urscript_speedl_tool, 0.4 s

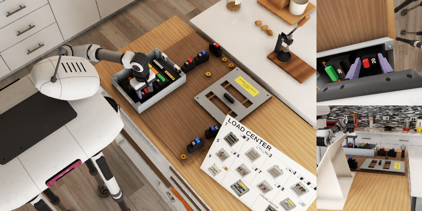R -148 1392 968, 0 100 0, -79 0 -62, 50. Base. Camera 1476, -5 84 54, 100 6 0

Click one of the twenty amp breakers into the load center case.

speedl(in_tool([-0.001, -0.003, -0.047, 0.00, 0.00, 0.00]), a=5)
rq_move(138)
set_base([0.000, 0.000, 0.000])
